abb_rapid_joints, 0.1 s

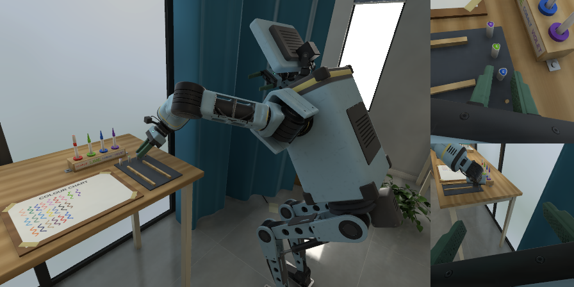R joints 87 35 -14 139 -102 75 -4, 435 -92 300, 46 86 -24, 86 -36 36, 110. L joints -29 126 42 98 -123 80 119, 582 515 29, 27 67 -70, 93 -38 0, 26. Torso joints 288. Base. Camera -231 972 472, 60 -70 -40, -74 -67 6
T_ROB_R: MoveAbsJ [86.9,34.6,-13.8,139.1,-101.9,74.9,-4.4], vmax, fine, tool0;
T_ROB_R: g_MoveTo 110.0;
T_ROB_L: MoveAbsJ [-29.4,125.8,42.0,98.4,-123.0,79.5,118.5], vmax, fine, tool0;
T_ROB_L: g_MoveTo 26.0;
Set_torso [288.0];
Set_base [0.0,0.0,0.0];

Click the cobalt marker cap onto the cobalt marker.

T_ROB_L: MoveAbsJ [-30.4,125.9,41.7,97.0,-123.6,78.1,118.4], vmax, fine, tool0;
